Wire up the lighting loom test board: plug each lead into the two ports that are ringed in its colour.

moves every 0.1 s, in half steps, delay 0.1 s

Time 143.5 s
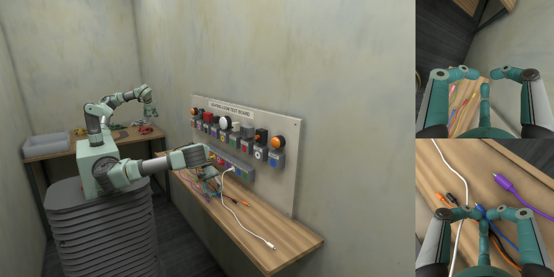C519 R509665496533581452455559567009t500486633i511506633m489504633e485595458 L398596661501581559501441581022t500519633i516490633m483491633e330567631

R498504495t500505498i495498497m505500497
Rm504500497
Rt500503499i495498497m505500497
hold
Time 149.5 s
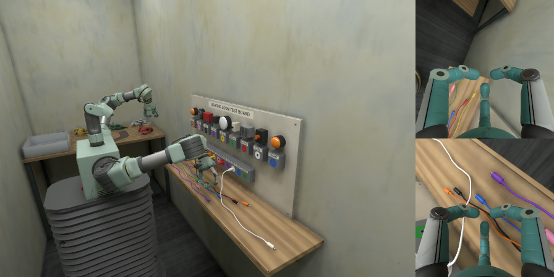C519 R505654503533581451455559567022t500481633i517510633m483509633e483588463 L398596661501581559501441581022t500519633i516490633m483491633e330568631

hold
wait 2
R503504490
R509512484
R518522471500502500500
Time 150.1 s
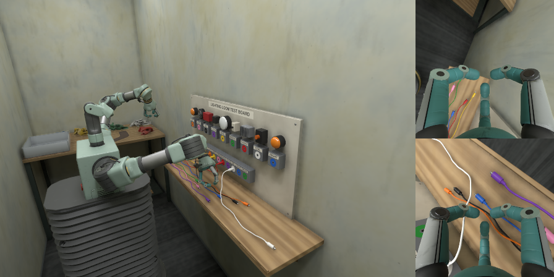C519 R505655502533581451455559567022t500481633i517510633m483509633e483588462 L398596661501581559501441581022t500519633i516490633m483491633e330568631

R523528462500504500500
R523532462
R519532469500504500500
R511530481
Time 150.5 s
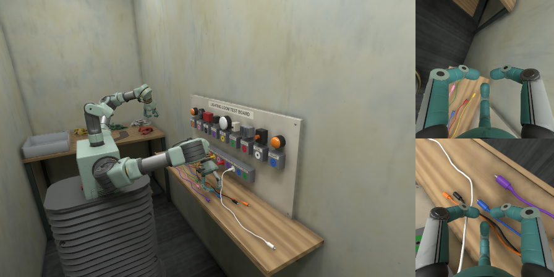C519 R509660497532581451456559568022t500481633i517510633m483509633e484592458 L398596660501581559501441581022t500519633i516490633m483491633e330568631

R507526488
R502518492
R501512494
hold
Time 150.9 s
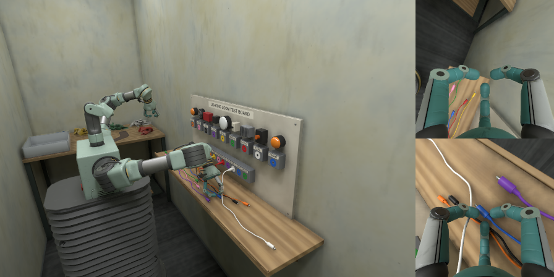C519 R510664495531581450457559568022t500481633i517510633m484509632e485595457 L398596661501581559501441581022t500519633i516490633m483491633e330568631

R500506496500500500500
Rm500502501
hold
hold
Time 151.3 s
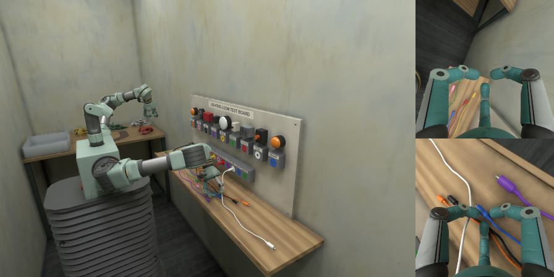C519 R510664495532581451457559568021t500481633i517508632m484508632e485595457 L398596661501581559501441581022t500519633i516490633m483491633e330567631

Rt500506499i495499500m504499501
hold
Ri495499500
Rt500504500i495499500m504499501
Rt500499500i496499500m504499501
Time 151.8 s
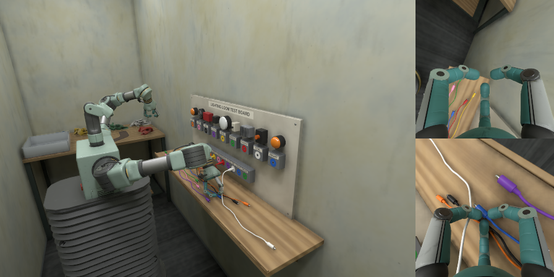C519 R510665495532581451457559568012t500486632i513506632m487506632e485595457 L398596661501581559501441581022t500519633i516490633m483491633e330567631

Ri498500500
R498504495i500501500m505499500
Rt500501500i498499499m502500499
Rt500504498i495498497m504499497
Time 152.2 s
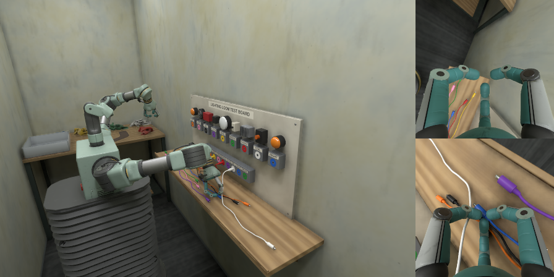C519 R510665495532581451457559568009t500486632i511506632m491504632e485595457 L398596661501581559501441581022t500519633i516490633m483491633e330568631

hold
hold
R498504495m504499497
Ri495498497m505499497
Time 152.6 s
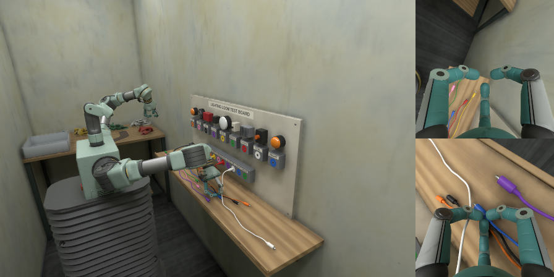C519 R510665495532581451457559568007t500488631i510505632m490504632e485595457 L398596661501581559501441581022t500519633i516490633m483491633e330568631

R500506496t500503499i494497496m506498496
hold
Rt500504498i493496495m507497495
R498508495
